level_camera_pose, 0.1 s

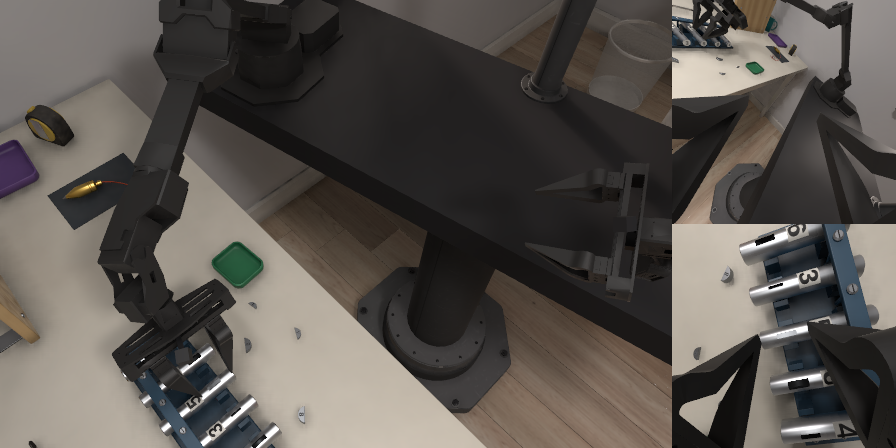R -165 673 229, 34 87 -36, -74 1 -68, 45. L 241 507 359, -87 32 37, 28 -31 91, 66. Camera 726, 0 82 57, 100 0 0
R459668307534587464426501432045 L560627340413532537528469591066

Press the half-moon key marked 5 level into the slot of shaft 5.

R459663310534587464426501432045
